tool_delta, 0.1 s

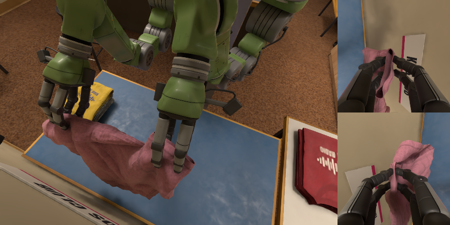R -224 354 193, -28 73 -63, 30 69 66, 0, tips 18 -6 148, 18 10 147, -18 6 147, -18 -11 148. L 19 304 86, -16 70 -70, -28 -71 -64, 0, tips 18 2 147, 18 -12 147, -18 -10 147, -18 5 148. Base. Camera 1615, 5 85 53, 100 -6 0

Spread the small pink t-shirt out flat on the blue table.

R500534519498500500500t500530481i500459472m500461472r500539473 L498465517501500500501t500473482i500540474m500539473r500460470 B500500500
